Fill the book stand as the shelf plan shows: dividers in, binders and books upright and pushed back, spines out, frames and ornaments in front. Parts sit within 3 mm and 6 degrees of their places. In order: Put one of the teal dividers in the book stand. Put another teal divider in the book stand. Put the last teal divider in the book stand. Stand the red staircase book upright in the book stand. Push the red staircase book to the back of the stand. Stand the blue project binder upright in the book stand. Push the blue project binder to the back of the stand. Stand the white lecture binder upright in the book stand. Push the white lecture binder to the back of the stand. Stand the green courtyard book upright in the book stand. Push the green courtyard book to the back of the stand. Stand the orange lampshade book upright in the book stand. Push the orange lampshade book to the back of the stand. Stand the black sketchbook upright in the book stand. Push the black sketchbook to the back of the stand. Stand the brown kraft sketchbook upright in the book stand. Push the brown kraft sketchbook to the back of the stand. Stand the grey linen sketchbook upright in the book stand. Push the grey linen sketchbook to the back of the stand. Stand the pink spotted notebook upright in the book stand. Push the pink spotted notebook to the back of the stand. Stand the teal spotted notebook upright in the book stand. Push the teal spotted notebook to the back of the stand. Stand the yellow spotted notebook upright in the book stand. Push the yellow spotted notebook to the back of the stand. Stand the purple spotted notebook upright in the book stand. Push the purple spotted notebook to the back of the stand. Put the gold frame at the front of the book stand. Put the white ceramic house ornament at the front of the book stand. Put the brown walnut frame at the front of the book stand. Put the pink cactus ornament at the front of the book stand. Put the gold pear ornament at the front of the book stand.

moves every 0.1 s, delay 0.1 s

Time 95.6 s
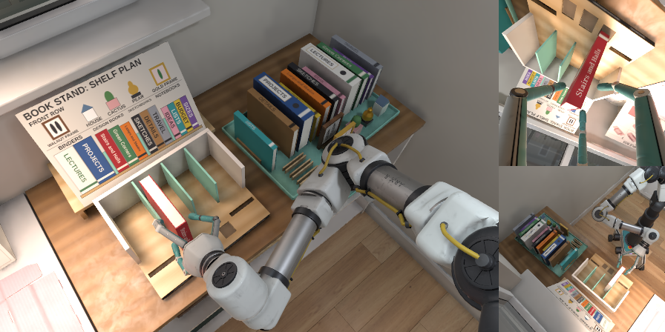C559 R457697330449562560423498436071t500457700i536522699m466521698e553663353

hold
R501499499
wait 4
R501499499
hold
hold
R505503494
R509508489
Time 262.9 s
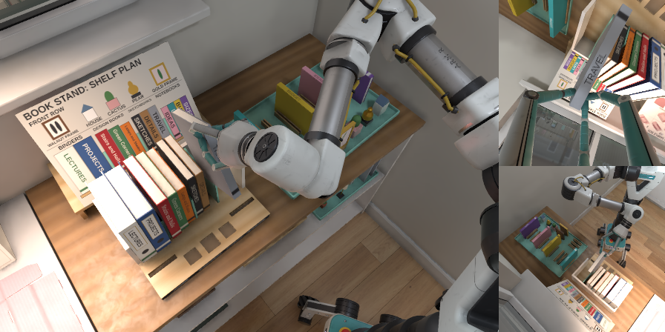C559 R475656366450562560423500436013t500480698i504509695m497509695e559603400

R499499496500501501500
R498500495
R497500494500502501500e496495496
R497500494e497491496
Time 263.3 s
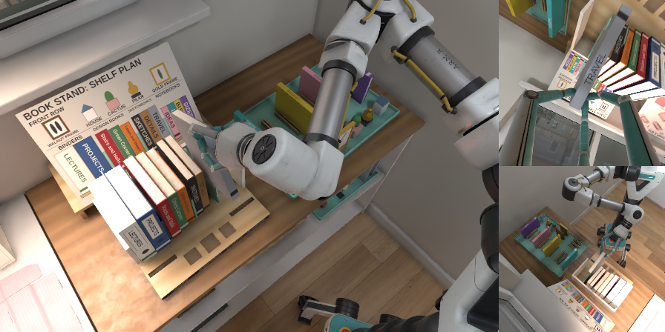C559 R474656366450562560422499437013t500480698i504509695m497509695e558603399

R497500494500501501500e498490496
R499501495500501501500e500494499
R500503496e499497498
R501504497e501500501
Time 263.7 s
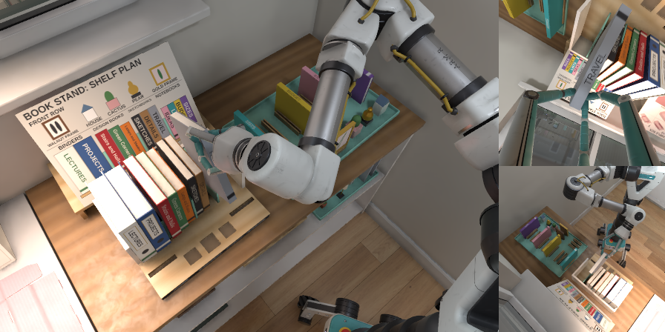C559 R473658364451562561421498438013t500480698i504509695m497509695e556600397

R500504497e501502502
R501504498e502503503
R501504498
R501503498
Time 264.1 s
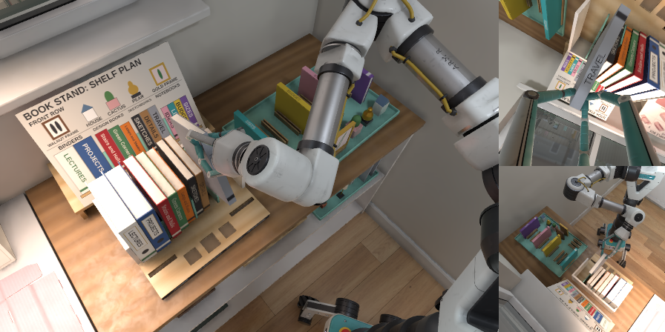C559 R473660364451562561421498438013t500480698i504509695m497509695e556601397

hold
hold
hold
R501503498
R501511498
